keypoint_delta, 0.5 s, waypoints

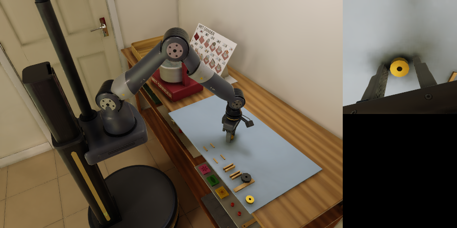R 222 816 769, 0 100 0, -54 0 -84, 45. Base. Camera 841, -5 65 76, 100 7 0

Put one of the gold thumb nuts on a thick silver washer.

R500502500479501467522501534 B500500500
